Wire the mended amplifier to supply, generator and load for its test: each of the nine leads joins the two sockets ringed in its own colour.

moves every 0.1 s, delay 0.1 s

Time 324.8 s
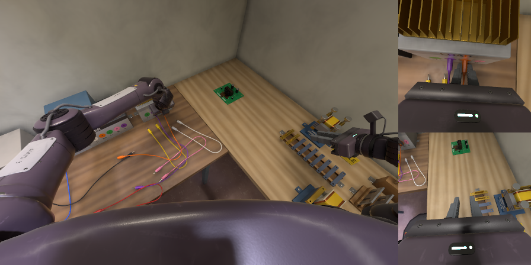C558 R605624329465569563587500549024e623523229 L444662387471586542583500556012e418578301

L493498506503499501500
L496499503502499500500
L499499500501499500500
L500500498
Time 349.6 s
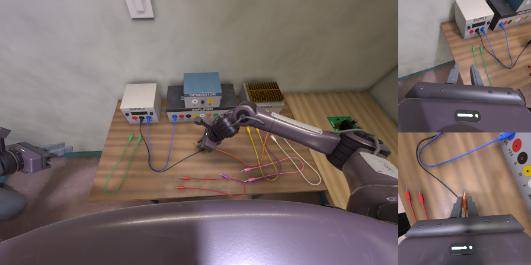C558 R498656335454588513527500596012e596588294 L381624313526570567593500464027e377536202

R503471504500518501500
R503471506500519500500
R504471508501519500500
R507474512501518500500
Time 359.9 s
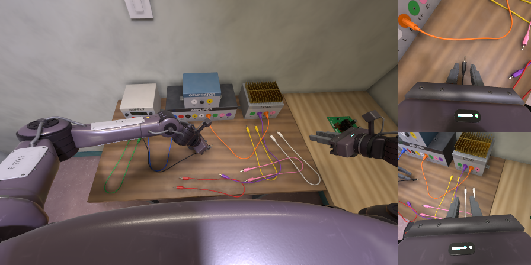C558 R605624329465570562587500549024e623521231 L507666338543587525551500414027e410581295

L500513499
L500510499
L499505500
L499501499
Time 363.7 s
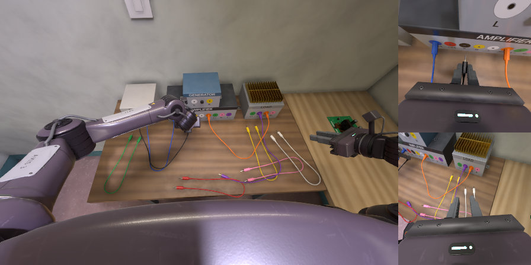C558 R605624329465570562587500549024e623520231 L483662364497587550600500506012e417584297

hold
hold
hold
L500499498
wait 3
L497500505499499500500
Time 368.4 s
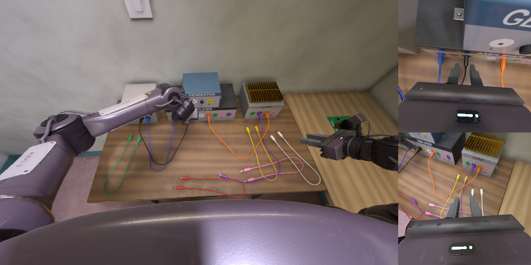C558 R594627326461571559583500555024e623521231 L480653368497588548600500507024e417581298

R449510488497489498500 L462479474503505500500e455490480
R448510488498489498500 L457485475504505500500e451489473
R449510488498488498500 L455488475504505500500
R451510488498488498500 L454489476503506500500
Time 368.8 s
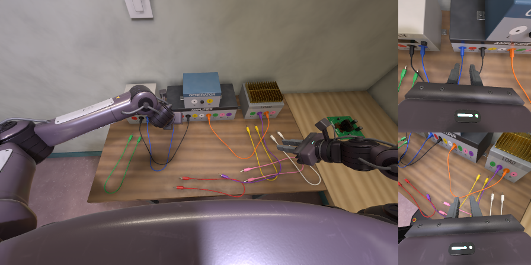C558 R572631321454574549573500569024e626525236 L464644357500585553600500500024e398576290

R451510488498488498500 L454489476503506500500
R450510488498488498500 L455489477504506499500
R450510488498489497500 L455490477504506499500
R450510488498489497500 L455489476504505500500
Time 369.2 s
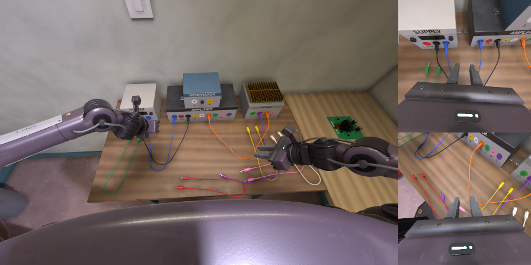C558 R550636316449577537559500581024e629536245 L445640347506582557600500491024e379569269

R450510487498488497500 L455489477504505500500
R451510487498488497500 L455489477504506499500
R452510489499489497500 L455489477503506499500
R452510489499489497500 L455489477504505499500
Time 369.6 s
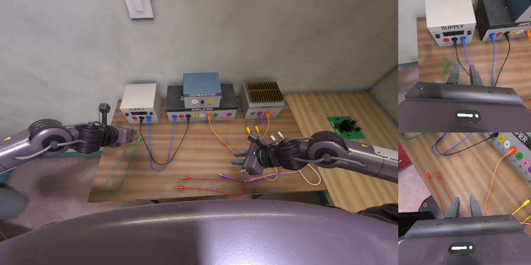C558 R529641311447581526543500590024e629557256 L425635336511578561598500482024e369557243

R451510488498488497500 L455490477504505499500
R451510488499488497500e469546538 L455489476504506499500e506472455
R452511488499488497500e464540538 L455488477504506499500
R453513488499488497500e459536535 L456489477504505499500
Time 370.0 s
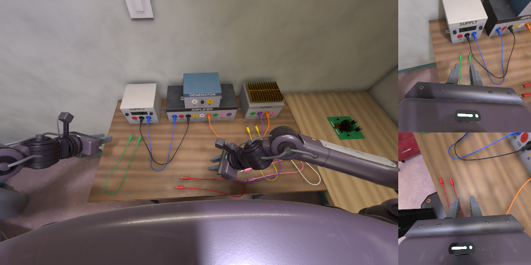C558 R507646305447584515526499596024e618580272 L405630326518574565596500474024e370542221

R454515488499489497500e457532531 L458490477503505499500
R462520490499490498500 L463491479503505499500
R472525492500491498500 L468492482502504499500
R486526495500494499500 L476493486502503499500
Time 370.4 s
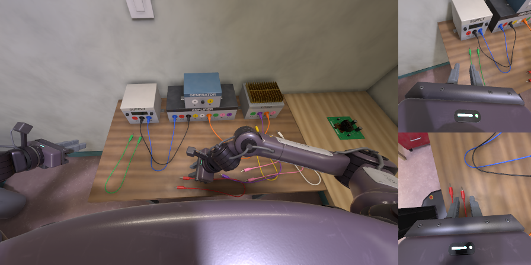C558 R489654301449586505510500600024e601594284 L388626316524571566594500466024e376534208

R496524497500497499500 L483494490
R501514499500499500500 L492496494
L498498497
hold
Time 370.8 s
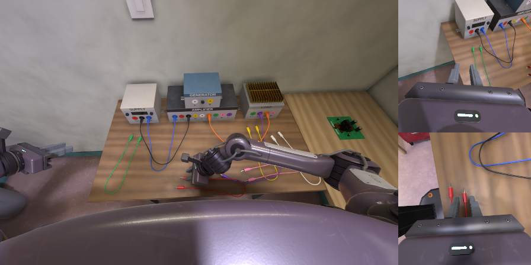C558 R486663300450587503505500600024e596598285 L381624313526570567593500464024e378531205

hold
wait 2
R502499499 L502499500
R503499499 L503499500
hold
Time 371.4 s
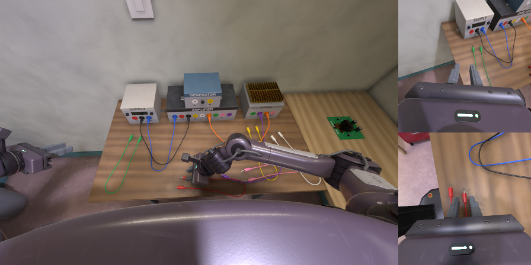C558 R487662300450587503506500600024e596598284 L381624313526570567593500465024e377531205

hold
hold
R498507499500499500500
R496514499
R496517499
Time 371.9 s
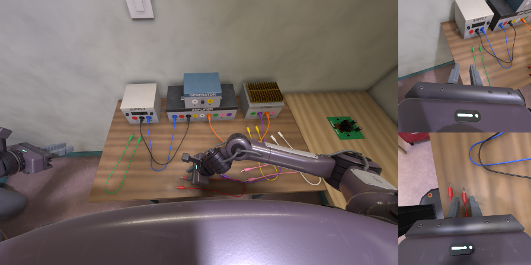C558 R486664300450587502505500600024e596598284 L381624313526570567593500465024e377531205

R497517499
R499514499
R501510499
R501505499
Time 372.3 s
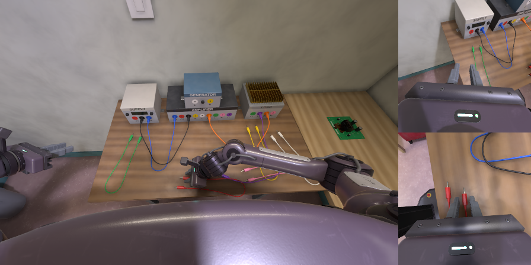C558 R485671300450587502505500600024e594601283 L381624313526570567593500465024e377531205

R501501499500499500500
hold
hold
R500500500501500500476
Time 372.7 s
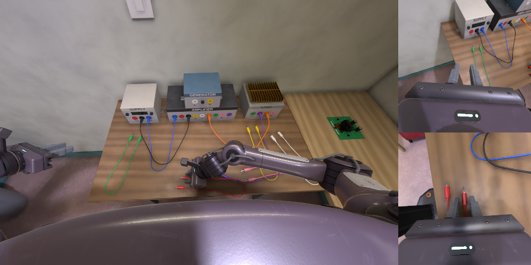C558 R485673300450587502504500600024e593601283 L381624313526570567594500465024e377531205

hold
hold
R501499499
hold
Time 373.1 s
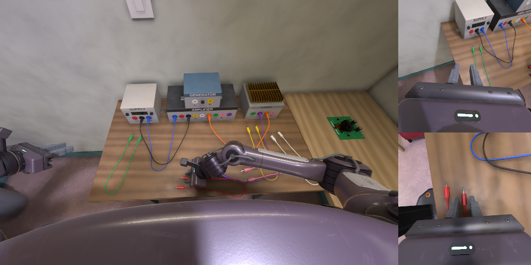C558 R485673300450587502504500600021e593601283 L381624313526570567593500465024e377531205

hold
R501498499
R502490499
R503480500500501500500
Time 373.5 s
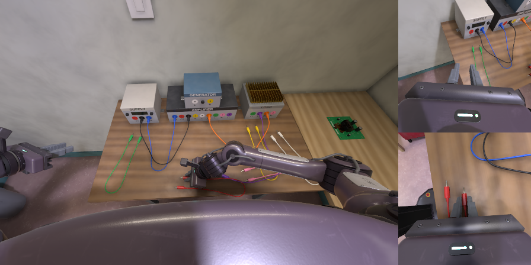C558 R485672300450587502504500600012e593601283 L381624313526570567593500465024e377531205

R503471501500504500500
R503465502500508500500
R502466507500513500500e502493508
R501470512500516500500
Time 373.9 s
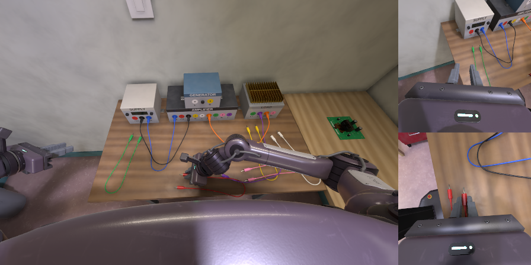C558 R486660301450587506510499599012e595599284 L381624313526570567593500465024e377531205

R499475518500518500500
R497479523500518500500
R496486528500518500500
R495491530500518500500
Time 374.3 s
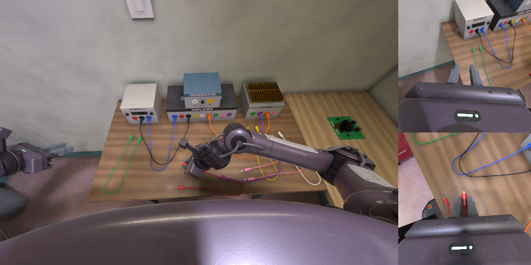C558 R485649309454587518536499593012e592598288 L381624313526570567594500465024e377531205

R494495530500519500500
R494498531500519500500
R495500531500518500500
R495499531501518500500
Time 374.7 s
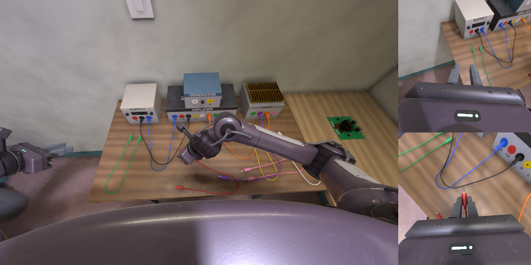C558 R482647323461587530561500579012e584599292 L381624313526570567594500465024e378531205

R495499531501518500500
R496500530500518500500
R496500530500518501500
R496500530501518500500e476498510
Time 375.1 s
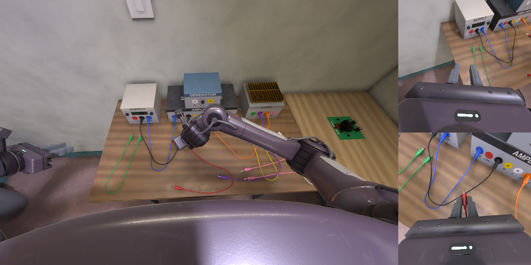C558 R479647337471587540580500560012e574601295 L382624313526570567594500465024e378531205

R496502529501518500500
R496505529500518500500
R497509528500518500500
R498513526501518500500
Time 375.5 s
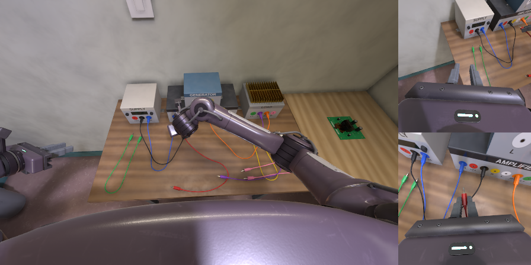C558 R477649350483587546594500535012e564600298 L382624313526570567594500465024e378531205

R499518522501517500500
R500521519501514500500
R501520514500509501500
R502517510500504501500
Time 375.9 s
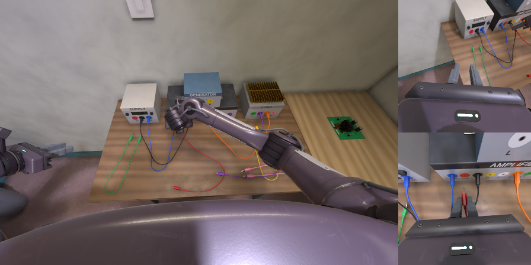C558 R476657361496587550599499510012e555599300 L382624313526570567594500465024e378531205

R501510504
hold
R501499499
hold
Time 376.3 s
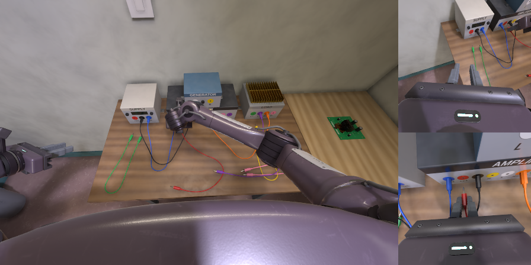C558 R476662364497587550600500506012e554598301 L382624313526570567593500465024e378531205

hold
R501499505
R501499510
R501499510
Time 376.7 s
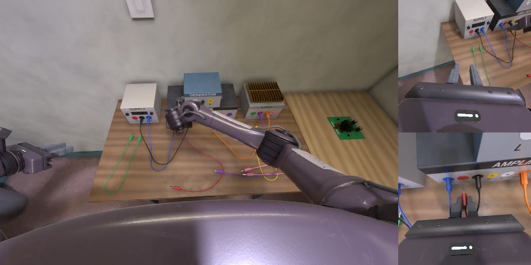C558 R476662364497587550600500507012e554598301 L382624313526570567594500465024e378531205

R501499508e493493505
R500499507
R500499507500500500500
R500499506
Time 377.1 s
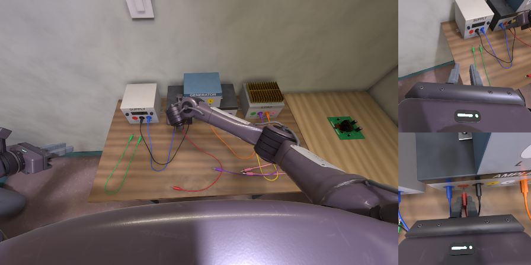C558 R475662369497587550600500507012e552595303 L382624313526570567593500465024e378531205

R501498506
hold
hold
hold
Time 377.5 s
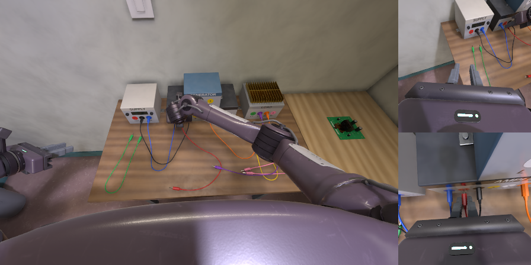C558 R475662371497587549600500507012e550594304 L382624313526570567593500465024e378531205

hold
hold
R501499505
R502498508
